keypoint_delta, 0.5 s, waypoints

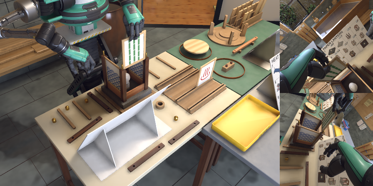R -240 658 864, -1 100 1, 96 1 29, 38, tips 15 21 124, 24 73 125, 6 73 125, -10 40 66, -21 39 59. L -38 583 1009, -3 100 0, -51 -1 86, 0, tips 17 -43 122, 22 -59 123, 5 -56 121, -10 -41 66, -22 -39 60. Base. Camera 980, 0 67 74, 100 -1 0

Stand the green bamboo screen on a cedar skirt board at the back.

R500500500496500499504500501t500500500i500500499m499500499r500500500l500500500 L501600500501500497497500505t501487495i499507497m500506497r500500500l500500500
